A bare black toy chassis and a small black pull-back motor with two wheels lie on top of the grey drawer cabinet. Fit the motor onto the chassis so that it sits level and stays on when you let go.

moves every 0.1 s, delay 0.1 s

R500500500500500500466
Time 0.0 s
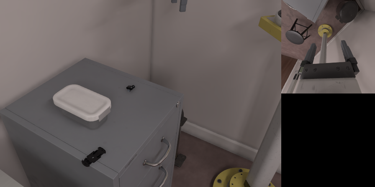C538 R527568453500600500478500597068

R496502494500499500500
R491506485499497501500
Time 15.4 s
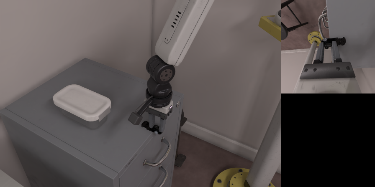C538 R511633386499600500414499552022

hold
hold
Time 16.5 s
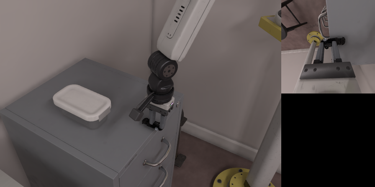C538 R511630386498600501414498552022

hold
R495499497500494500500
R489498494500487500500
R482498491500479500500
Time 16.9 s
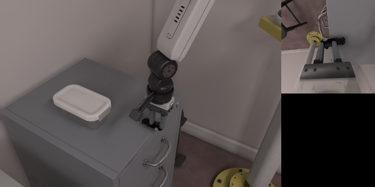C538 R510629386498600501413498549022

R477499488500472499500
R473500486500467499500
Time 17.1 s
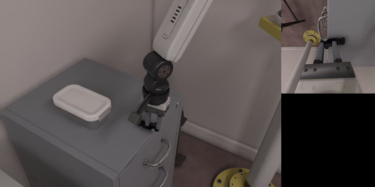C538 R507629384498600500407498536022

R471500485500465500500
R470501484500464500500
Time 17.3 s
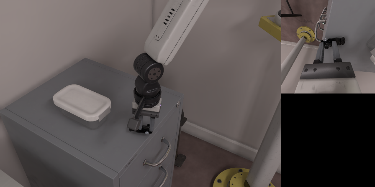C538 R500629380499600500400499507022

R470501484500463500500
R471502484500463499500
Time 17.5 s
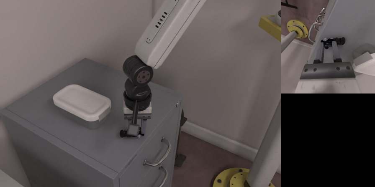C538 R495629377499600500401499488022

R471502485500464500500
R474503486500468500500
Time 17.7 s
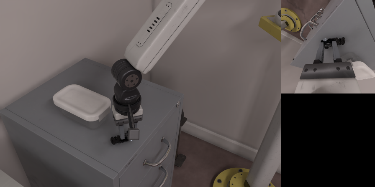C538 R488630373500600500410500456022

R477504488500472500500
R484505491500479500500
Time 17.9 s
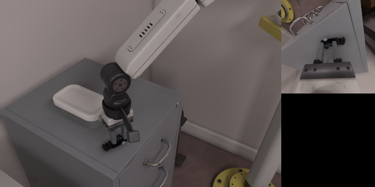C538 R483630370500600500422500437022

R489506495500487500500
R494505497500494500500
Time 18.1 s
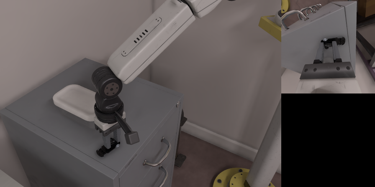C538 R480631369500600500431500427022

R498505499
hold
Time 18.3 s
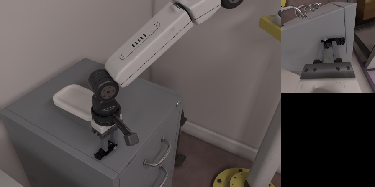C538 R479632368500600501434501425022

hold
hold
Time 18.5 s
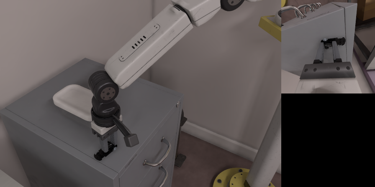C538 R479633368500600500434500425022

R500500500500500500511
hold
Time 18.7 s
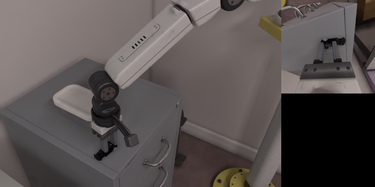C538 R479633368500600500434500425022

hold
hold
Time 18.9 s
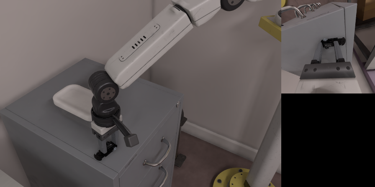C538 R479633368500600500434500425033

hold
R500497500
R500492500
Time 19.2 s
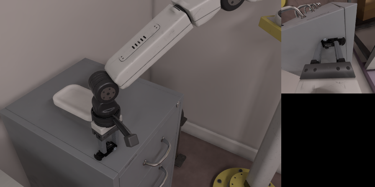C538 R479633368500600500434500425033

R500483500
R502474501500500500535
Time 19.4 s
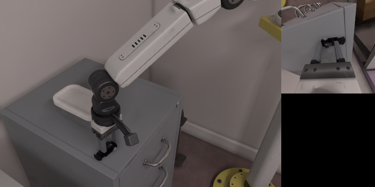C538 R479631368500600500434500425033

R506465503
R511459506
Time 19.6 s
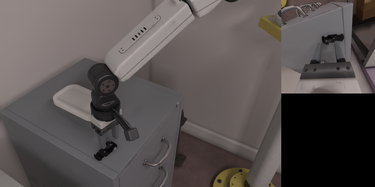C538 R479625368500600500434500425054

R514463507
R514473507
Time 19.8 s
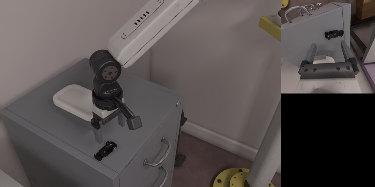C538 R482616370500600500434500425068

R511485505
hold
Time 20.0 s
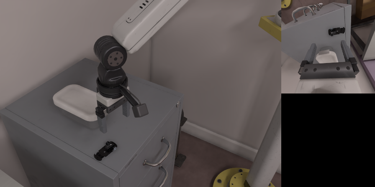C538 R484612371500600500434500425068

hold
hold
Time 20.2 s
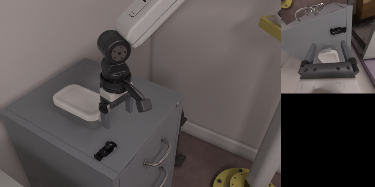C538 R485610372500600500434500425068

hold
hold
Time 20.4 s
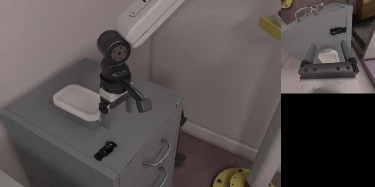C538 R485610372500600500434500425068

hold
hold
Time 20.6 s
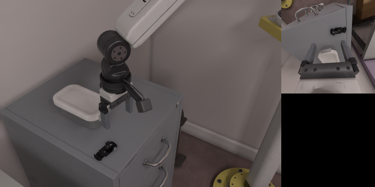C538 R485611372500600500434500425068

hold
hold
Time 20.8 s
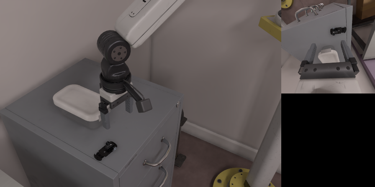C538 R485611372500600500434500425068

hold
hold
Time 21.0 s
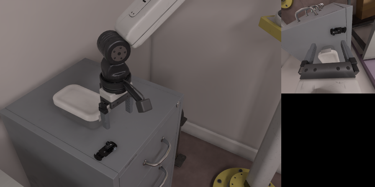C538 R485611372500600500434500425068

done
